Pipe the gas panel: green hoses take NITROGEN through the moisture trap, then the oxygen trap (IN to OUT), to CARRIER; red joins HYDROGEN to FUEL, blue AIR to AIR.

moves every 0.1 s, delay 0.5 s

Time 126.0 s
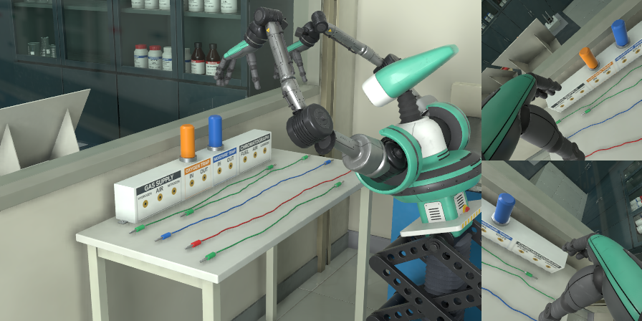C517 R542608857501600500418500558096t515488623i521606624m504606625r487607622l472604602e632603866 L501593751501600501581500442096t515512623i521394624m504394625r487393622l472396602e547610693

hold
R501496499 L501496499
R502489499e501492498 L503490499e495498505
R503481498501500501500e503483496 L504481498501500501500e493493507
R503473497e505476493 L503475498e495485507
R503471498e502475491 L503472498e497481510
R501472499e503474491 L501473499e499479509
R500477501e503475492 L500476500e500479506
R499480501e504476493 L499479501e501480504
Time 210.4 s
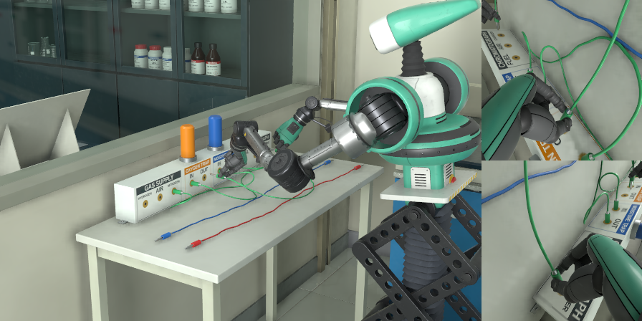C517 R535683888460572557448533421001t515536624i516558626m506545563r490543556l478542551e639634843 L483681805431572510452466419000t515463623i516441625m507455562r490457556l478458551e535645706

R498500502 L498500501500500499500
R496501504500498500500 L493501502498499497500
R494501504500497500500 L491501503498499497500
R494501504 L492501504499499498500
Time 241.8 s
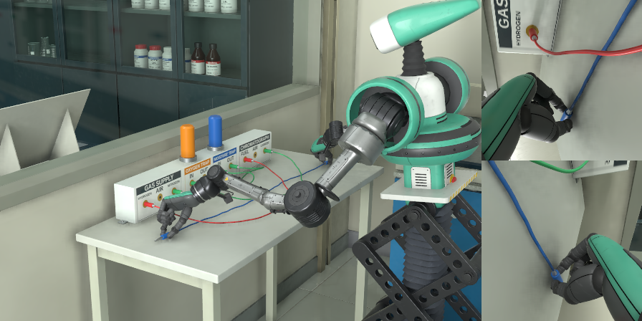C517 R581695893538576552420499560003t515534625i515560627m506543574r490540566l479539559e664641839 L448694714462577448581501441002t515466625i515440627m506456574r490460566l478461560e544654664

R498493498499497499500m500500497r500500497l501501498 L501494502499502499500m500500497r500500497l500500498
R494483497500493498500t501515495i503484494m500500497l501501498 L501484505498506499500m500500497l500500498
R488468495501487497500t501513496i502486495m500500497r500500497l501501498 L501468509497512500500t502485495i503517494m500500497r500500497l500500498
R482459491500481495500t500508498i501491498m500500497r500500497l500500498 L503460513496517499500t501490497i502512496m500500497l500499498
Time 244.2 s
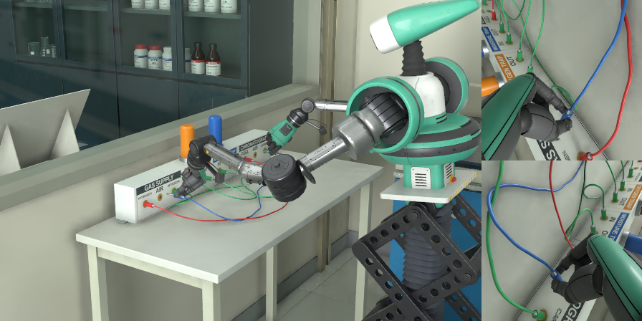C517 R527682872462572558445533423001t515535624i517557626m507545563r490543556l478541551e637633843 L452681756431572510453466418001t514464625i516442626m507455563r490457556l478458551e529639673

Rr500500501l500500501 Lm500500501l501501501
Li501510497m500500501
L499500500
hold
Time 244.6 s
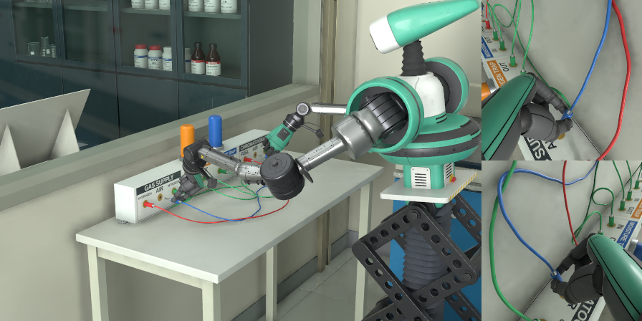C517 R526684873460572557450534421002t515534624i516557626m507545563r490543556l478541551e635634842 L451684756432572513449466421001t515465625i516442626m507455562r490457556l478458551e529639675

L500500500
hold
hold
hold
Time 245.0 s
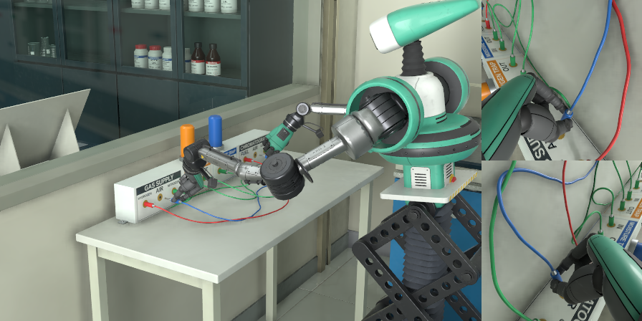C517 R526684873460572557450535421002t516534624i516558626m507545563r490543557l478541552e635634842 L451684756432572513449466421001t515465625i516442626m507455564r490457557l479459552e529639675

R497500502499499499500 L496499501499500499500
R493500504499497499500 L493498502
R492499505499497499500 L492498504499501499500
R493499504 L493500504
R494499504 L494500504
R494500503 L494499504
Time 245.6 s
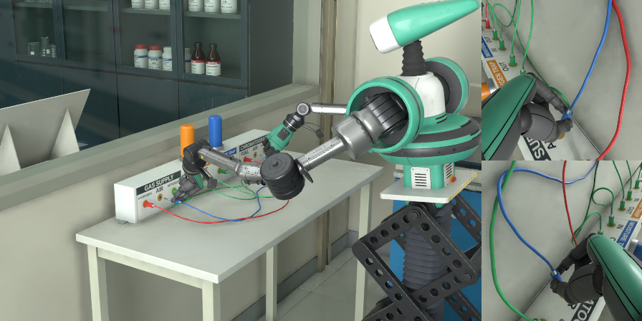C517 R526684873460572557450535421002t516534624i516558626m507545563r490543557l478541552e635634842 L451684756432572513449466421001t515465625i516442626m507455564r490457557l479459552e529639675

R496499503t500507498m500500501
hold
L500500500
hold
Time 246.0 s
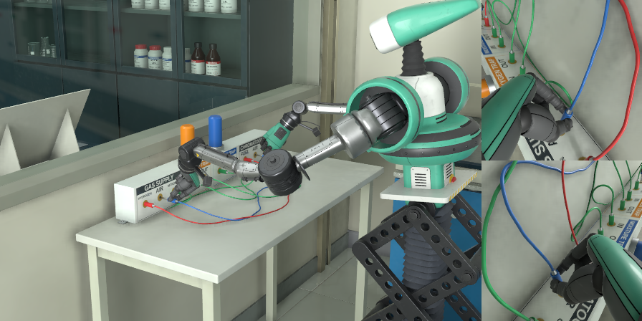C517 R523684875459573555453534419002t516534624i516558626m507545563r490543557l478541552e629633841 L447684758433573512448466422001t515465625i516442626m507455564r490457557l479459552e527637681

hold
R499500501t500508498i501491497 L498499501t501489497i502512496
R497500503t500509497i502490496m500500499r500500499 L496499503i502513496l500500499
R495499503l500500499 L496499504t501488497m500500499r500500499
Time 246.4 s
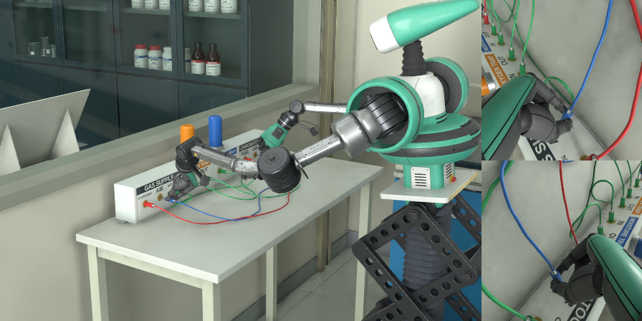C517 R521684876459573555453534419002t516534624i516558626m507545564r490543557l478541552e627633840 L446684759433573512448466422001t515465625i516442626m507455564r490457557l479459552e527637682

R496499503t501510497 L497499503
Rm500500499 L497499501t501486496i503515495r500499499
R498500501t500512496i501488496 Lt501484494i503517493l500499500
R498500501t500514495i502486495 Lt500482493i503520492
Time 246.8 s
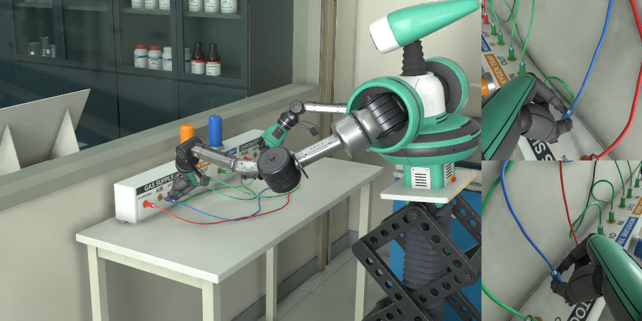C517 R521685876459573555453534419002t515534624i516558626m507545564r490543557l478541552e626633840 L446684759433573512448466422001t515465625i516442626m507455564r490457557l479459552e526636683

Rt501516494i503484494 Lt501480492i503521491
Rt500518494i503482493 Lt501478491i504523490
Rt501520492i504479491 L498500501t501477491i504524490
R498500501 Li504524490
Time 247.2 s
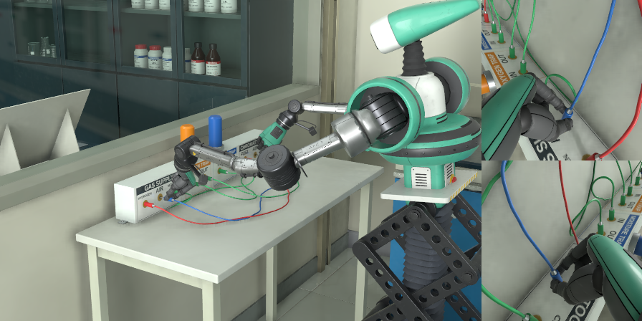C517 R520684877459573555453534419002t516534624i516557625m507545563r490543556l478541551e625632840 L445683760433573512448466422001t516464625i516442627m507455563r490457556l478459551e526636685

R497500502 L498501502
R496500503 L497501503
R496500504 L495500503
R496499503
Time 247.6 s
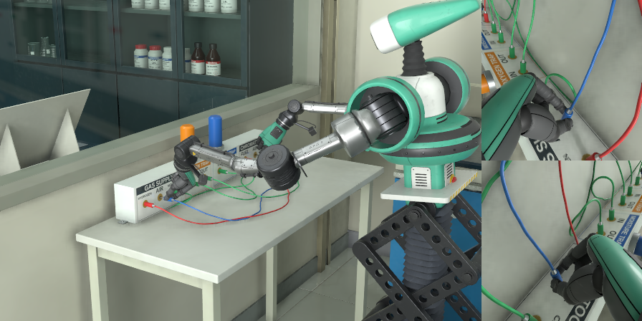C517 R520684877459573555453534419001t516535624i516557626m507545563r490543556l478541551e625632840 L445683760433573512448466422000t516464625i516442626m507455563r490457556l478458551e526636685

L497500502
hold
hold
hold
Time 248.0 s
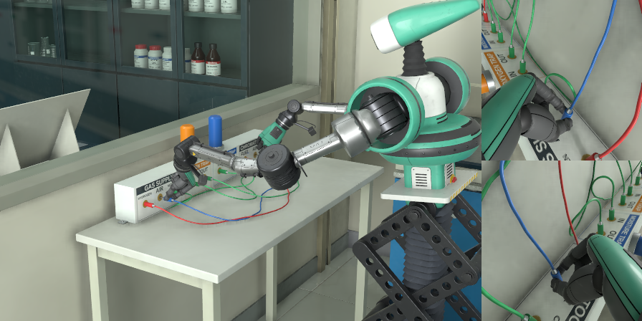C517 R520685877459573555453534419000t516536623i516557626m507545563r490543556l478541551e623632839 L444684760433573512448466422000t516464624i516442626m507456563r490457556l478458551e526636686

R500500500t500515495i503483494 L500500500t501483494i503519493
R502501499500501500500t500505498i501494498 L502500498t500494498i501507498
R509502496501502501500t500499500i500501500 L508502493501499501500t500501500i500499500
R516504492501503501500t500499500i499501500 L513504489i500499500
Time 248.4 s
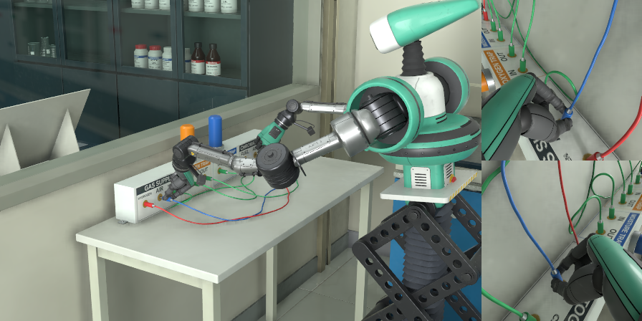C517 R519684878459573555453534419001t516536624i516558626m507545563r490543556l478541551e623632839 L444683760433573512448466422000t515464624i516442626m507456563r490457556l478458551e526635686

R514502493t501499500i499502500 L512503490501499501500t501502500i500498500
R507500497500501501500t501499500 Lt501502500i500498500
Ri500502499m500500502r500499502l500500501 Lt500503500i499496500
Rm500500504r500499504l501499504 Lt500502500i499497499m500499503r500502503l501502503
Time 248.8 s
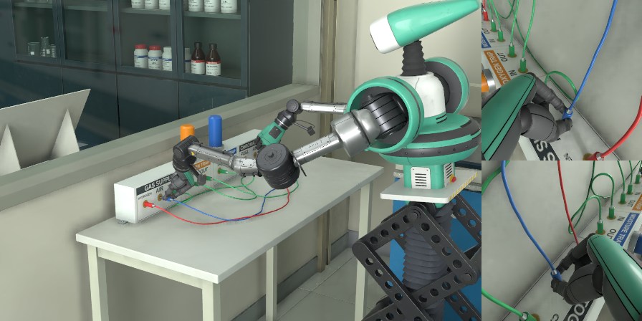C517 R519685878459573555452534419002t515535624i516558626m507545563r490543556l478541551e625633840 L444684760433573512448466422001t514465624i516441627m507456563r490457556l478458551e526636684

Rt500499501i500502500m500499504l500499503 Li500499499m500501504r500501503l500501503
Rm500499507r500499506l501498505 Lm500501508r500502506l500501504
R500498499m500500504r500499505l500500503 Li500501500m500500505r500501504l500501502
R500498499m499501504r500499505l500500503 L501499500m499500504l501502504
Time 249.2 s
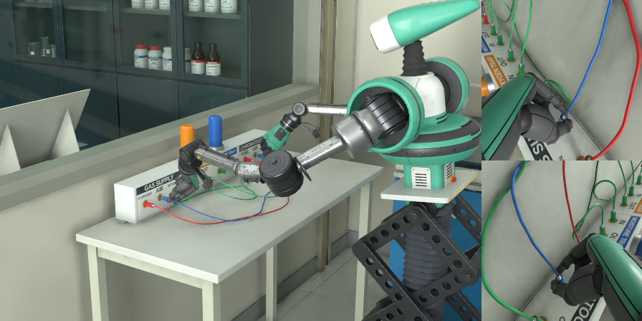C517 R524685876460572557449534421004t516533624i516560626m507545563r490543556l478541551e631634841 L448684757431572512450466420005t515467625i516439627m507455563r490457556l478458551e528638679

Rm499500502r500500502l500500502 Lm499500502r500500502l501501504
R500499500m500500502r500500502 Lm500500502r500500502
Rm500500502 Lm500500502r500500502l500500502
Rm500500502l501500501 Lm500500502r500500502
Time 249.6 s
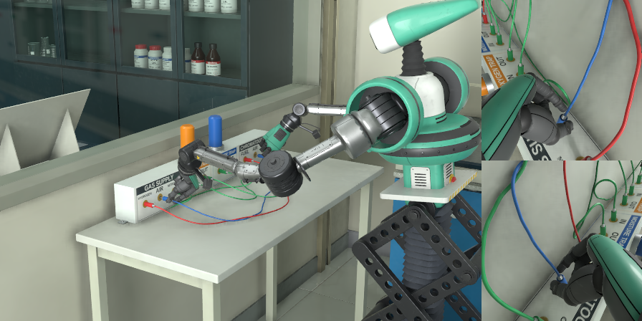C517 R523686876460572557449534421006t515532624i516562626m507544568r490541561l478540555e631634841 L447685757432572512450466421006t515468624i515437626m507456567r490458560l478459554e528638679

Rt499506500i500494500 Lt500495500i501506500m500500502r500501502
R500501500 L500501499
Rt500506500i501494500 Lt500495500i501507500
Rt500506500i501494500l500499500 Lt500495500i501507500
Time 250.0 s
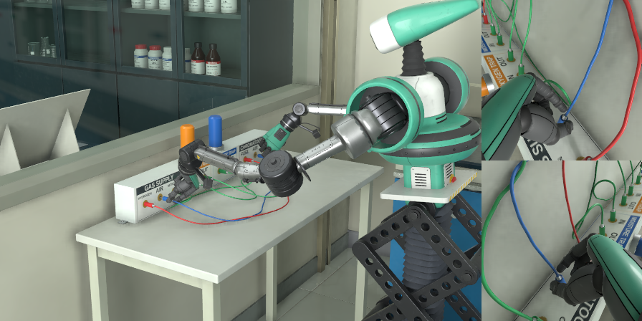C517 R523685876460572557449534421006t515532625i516562626m506544573r490541566l478540559e631634841 L447685757432572512450466421006t515468624i515438626m506456572r490459564l479461559e528638679

R498499502t501503499i501496499 L497499502t500495500i501506499
R495500504t501507497i501492497m500500499r500500498l500500499 L494499504t500498499i500504499
R491500506t501514495i502486495m500500497r500500497l501500497 L491500507t500494497i501508497m500500499r500500499l500500499
R489500508t500516495i502485495 L489500508t500487495i502515495m500500497r500500497l501500497
R488500509t500517495i502484495m500500497r500500497l501501497 L487499508t500482494i503518493
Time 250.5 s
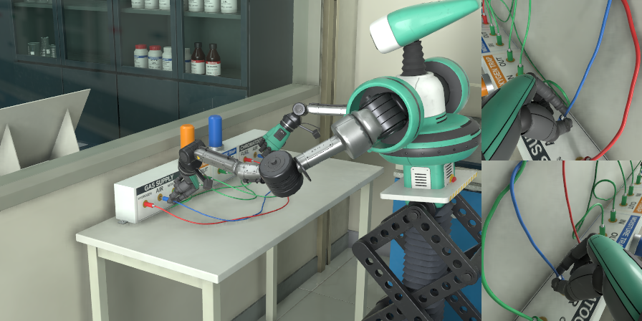C517 R523685876460572557449534421000t515537625i516557626m506544574r490541566l479540559e630634841 L447685757432572512450466421000t515464625i516444626m506456574r490460566l479461559e528638679

R487500510t500518494i503483494m500500497r500500497 L486500509t500482494i503518493m500500497r500500497
R486500511t500520493i503481493m500500497l500500498 L485500510m500500497r500500497l501500497
R487502509m500500497r500500497l500500498 L486498510m500500497
R491501507i501481492m500500497l500500498 L489494508m500500497r500500497
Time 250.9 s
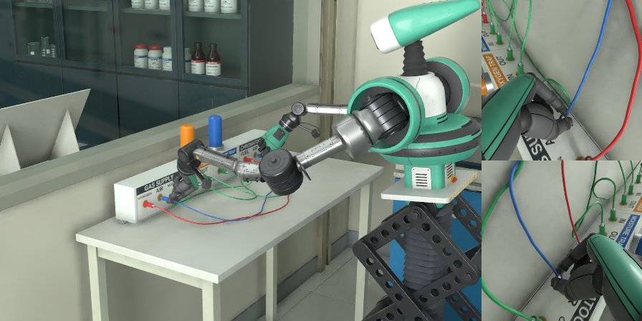C517 R522685876460572556450534421000t517538625i516555626m506544572r490540564l479539557e627634840 L446685758432572512450466421000t517463624i517447626m506456574r490460565l478461559e527638683

Rm500500497r500500497l500501498 L492493507m500500497r500500497l500500498
Lm500500497l500500498
Rm500500497r500501498l500501498 Lm500500497r499499498l500499498
Lm500500497
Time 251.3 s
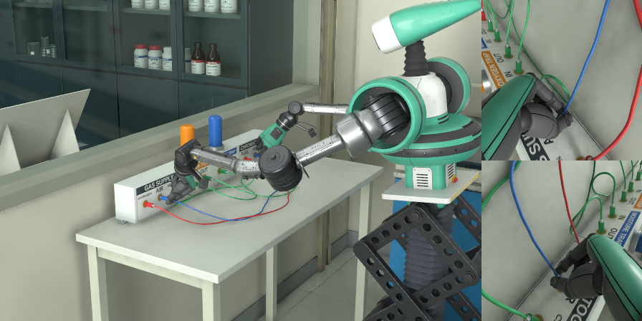C517 R519685878460573556450534421000t518538625i518555627m506544568r490540561l479540555e623633839 L444686759433573512449466421000t520457623i517452625m506456569r491460561l479461555e526636687

L495494505t495490496i502513495m500500499
Rm500501499r499501499l500501499 L499494503t494499499i500503498m500500504r500500503l500500503
L502494500t494509501i499492500m500500506r500500504l500501503
L505494499t494513501i498488500m500500506r500500507l500501506
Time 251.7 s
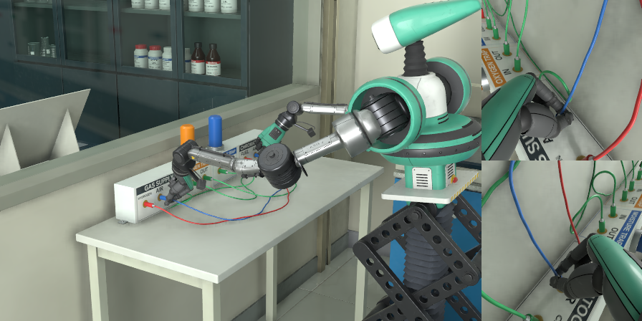C517 R519685878461573556450534420000t518538625i517555626m506544565r491540558l479541552e623633839 L443686760432573512449466421000t521457623i517450625m506456566r491460558l479461553e526636688

Rr500501499 L507495499t495512501i498488499m500500506
L507497499i498491499m500500505l500500504
L504501498i499497500r500500502
L499502501i500500501
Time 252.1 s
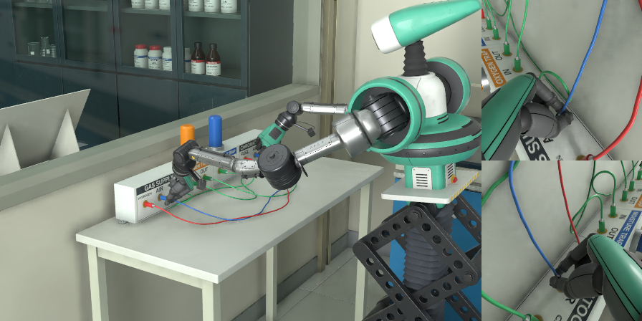C517 R519685878461573556450534420000t518538625i517554626m506544563r490541557l479541551e623633839 L443686759432572512450466421000t521457623i517448626m506456565r490460558l479460553e527637687

L496502503
L495502503i500502500
Lt500499500
hold
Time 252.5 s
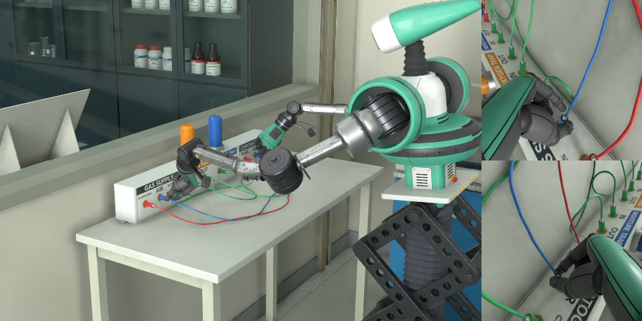C517 R519685878461573556450534420000t518538625i517554626m506545563r490542556l478542551e623633839 L447684758431572512450466420009t515470624i515435625m507456574r490460565l478461559e527638681

hold
hold
hold
L497504503
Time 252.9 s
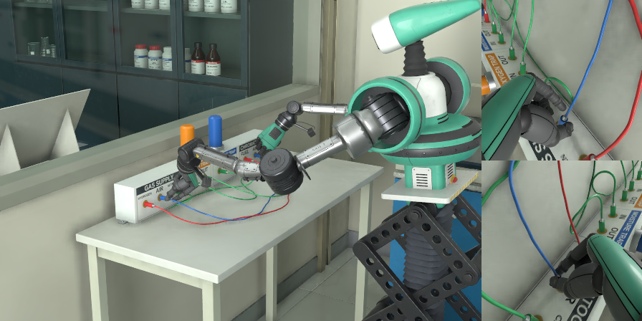C517 R519685878461573556450534420000t518538625i517554626m506545563r490543556l478542550e623633839 L446684758431572512450466420009t514470624i515436626m507456574r490460566l478461560e527638682

L496505504
L496504504
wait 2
Lt500499500i500502500
Lt501496500i501505500
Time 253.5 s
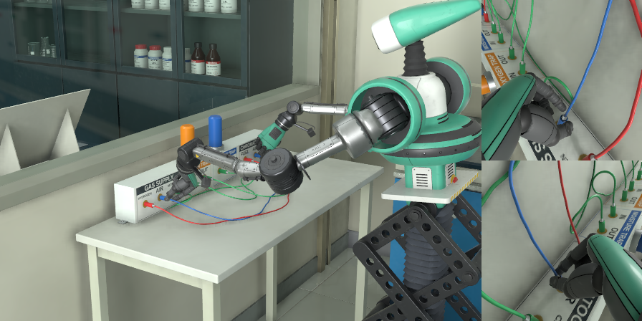C517 R519685878461573556450534420000t518538625i517554626m506545563r490543556l478542550e623633839 L446684758431572512450466420008t515469624i515436625m507456574r490460566l478461560e527638682

L497503502
Lt500496500i500505500
Lt500496500i500505500
Li501505500
Lt500496500i501506500
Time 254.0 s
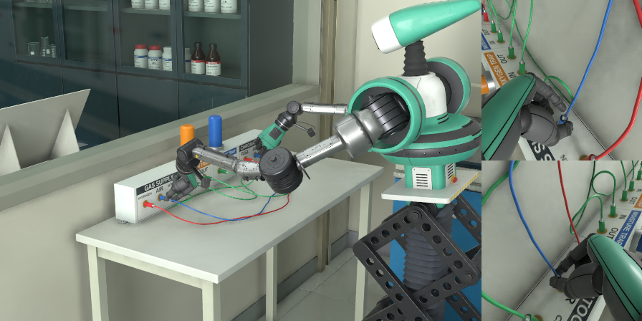C517 R519685878461573556450534420000t518538625i517554626m506545563r490543556l478542550e623633839 L446684759431572512450466420007t515469624i515437625m507456574r490460566l478461560e527638683

Lt500499500i500502499
Lt501495498i501506497m500500499r500500499l501500499
Lt501491497i502509496m500500497r500500497l501500497
Li502510497
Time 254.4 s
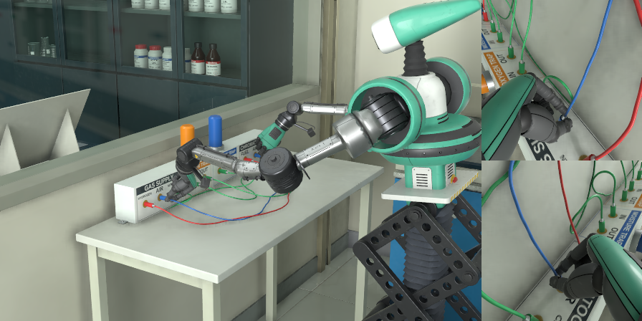C517 R519685878461573556450534420000t518538625i517554626m506545563r490543556l478542550e623633839 L445684759431572512450466420000t515464624i516443626m507456574r490460566l478461560e527638683

Li501510497m500500497r500500497
L497502502t500491497i501510496m500500497r500500497l501500498
L495502503i501511496m500500497l501499498
L493501505t501490497m500500497r500500497l501499498
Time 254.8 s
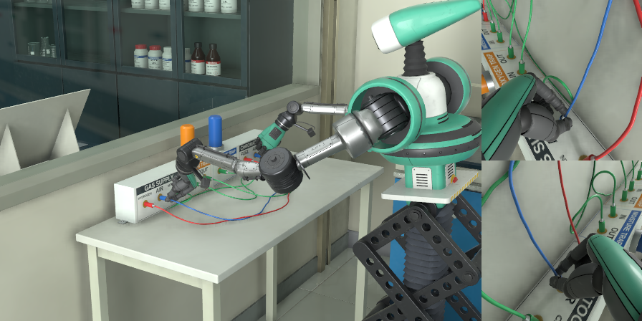C517 R519685878461573556450534420000t519538625i517554626m506545563r490543556l478542550e623633839 L445684759431572512450466420000t515463624i517445625m507456573r490460565l479461559e527638683

L491501507t501489496i502512495m500500497r500500497l500500498
R491501508 L489501508t500487496i502514495m500500497l500500498
L489501508t500486495i503515494m500500497r500499497l500500498
L489501507t500485495i503515494m500500497l500499498
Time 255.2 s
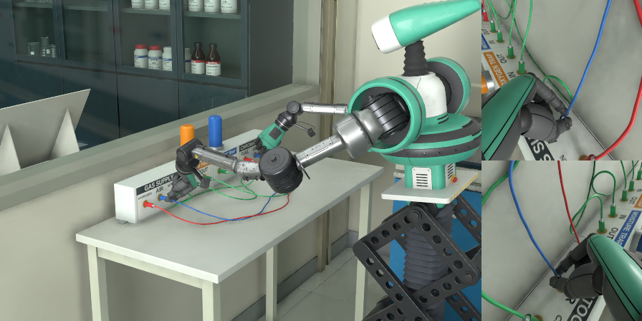C517 R519685878461573556450534420000t518538625i517554626m506545563r490543556l478542550e623633839 L445684759432572512450466420000t515462624i516446625m507456570r490460562l479461556e527638683

L487501508
L487501508500500501500m500499498r499499499l500499499
L487501508
hold
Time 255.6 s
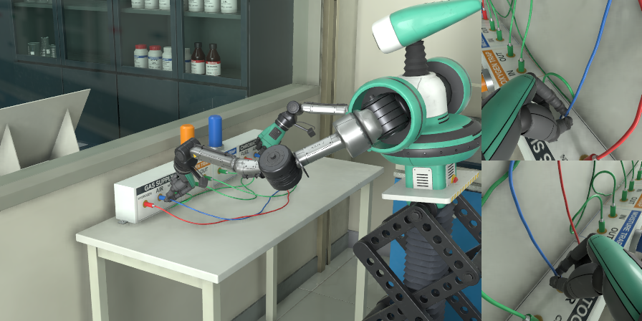C517 R519685878460573556450534420000t518538625i517555626m506545563r490543556l478542550e622633838 L444685760432573512450466421000t517462624i517447625m507456566r490460558l479460553e527636687

Lr500498499l500499499
hold
hold
R493501507t498513495i501488495m500499502r500500501l500499501 L489501505t496490496i499509496m500501502r500500501l500501501
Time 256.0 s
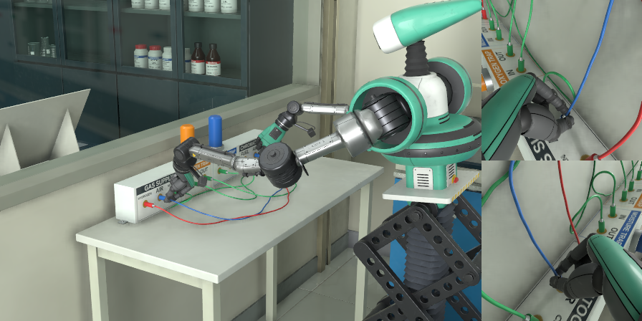C517 R519685878460573556450534420000t518538625i517555626m506545563r490543556l478542550e622633838 L444685760432573512449466421000t520462624i519447625m507455563r490459557l478459552e526636688

R496501505t497497499i499504499m500499507r500499504l500499503 L492501503t496504499i498494500m500501506r500501504l501502504
R499501503t497484499i498517499m500499505r500498508l501497506 L495501502t495516500i498481501m500501510r500501506l501501505
R502501500t497481499i498519499m500499509r500499505l501498505 L498499500501500501500t496518501i498478501r500502508l501502507
R506496497t498482499i498519499l500499503e512498506 L505495497t496517500i497481500m500500505
R511488494t499492500i499508500m500500505r500500502l500500502e517496509 L511487493t499507500i498493500m500500502
R517475489t500498500i500501500 L517476488t500501500r500500502
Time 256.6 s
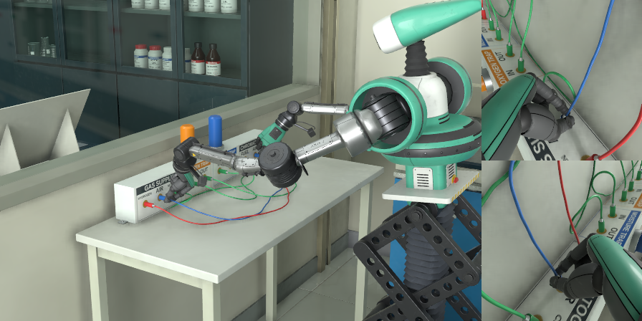C517 R519685878460572556450534421000t518538625i517555626m506545563r490542556l478542551e622633838 L444685760432573512449465421000t520463624i519447625m507455563r490457556l478458551e526636688

R522469484r500500502l501500502 L521468485i500502500r500500501l500500501
R528463482r500500502 L527463481
R532461479l500500502 L531462479
R532464479 L532464478e505488461
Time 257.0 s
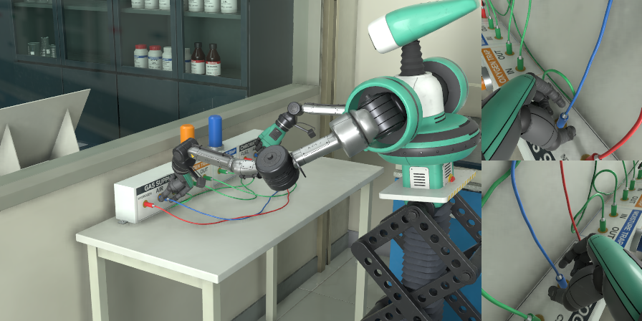C517 R520685878460572557449534421022t515521624i515574625m506543573r490541563l479539556e626633840 L443685761432572512449466421023t515480625i516426626m507456573r490459564l479461558e526637685

R530468480 L530467479e505486465
R523475485 L523476484
R516485489 L515485489500500499500
R508492495 L507492495
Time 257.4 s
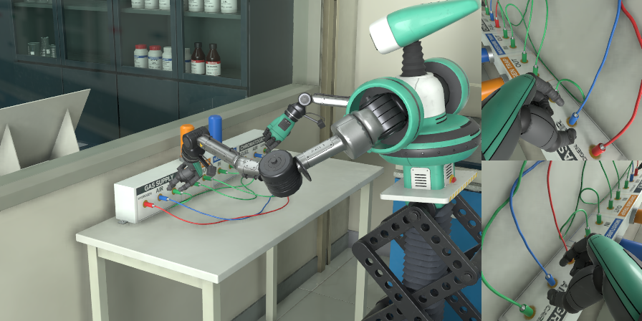C517 R531671871460571557449534421025t515519624i515575625m506544574r490541565l479539559e643628846 L454671754431572512450465421025t515481624i515425625m507456574r490460566l479461560e528636668

hold
L500499500
hold
hold
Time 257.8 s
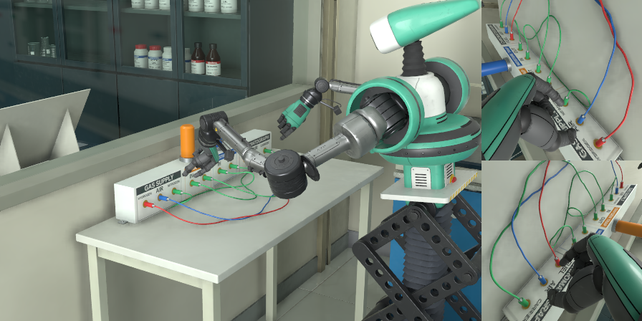C517 R542659864459571557449534421025t515519624i515575625m506544574r490541566l478539560e654623848 L465659746431572512450465421025t515481625i515426625m507456574r490460566l479461560e530631657

hold
L501499499
L502498499
L502497498
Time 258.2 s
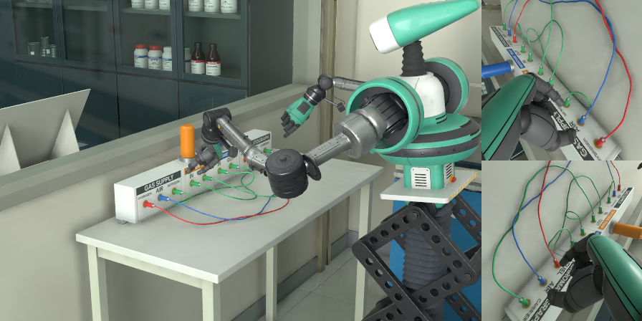C517 R543658863460572557449534421025t515519624i515575625m506544574r490541566l478539560e654623849 L466657746432572512449466421025t515481625i515426625m507456574r490460566l479461560e530631656

hold
hold
hold
hold
hold
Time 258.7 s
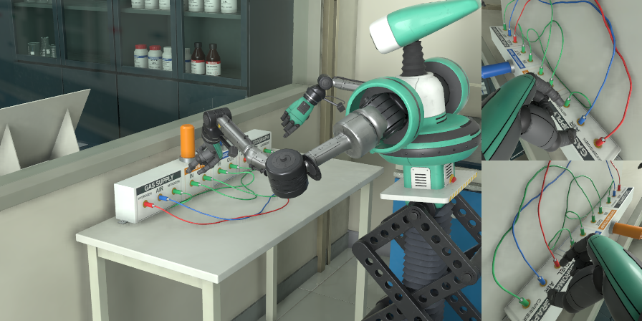C517 R543658863460572557449534421025t515519624i515575625m506544574r490541566l478539560e654623849 L467657745432572512449466421025t515481625i515426625m507456574r490460566l479461560e530631655

hold
hold
hold
hold
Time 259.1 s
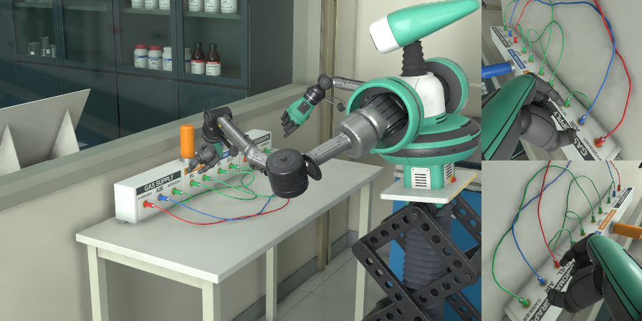C517 R543658863460572557449534421025t515519624i515575625m506544574r490541566l478539560e654623849 L467657745432572512449466421025t515481625i515426625m507456574r490460566l479461560e530630655

hold
hold
hold
hold
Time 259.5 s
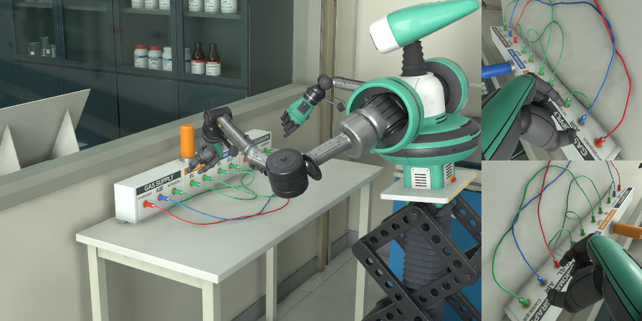C517 R543658863460572557449534421025t515519624i515575625m506544574r490541566l478539560e654623849 L467657745432572512449466421025t515481625i515426625m507456574r490460566l479461560e530630655

done
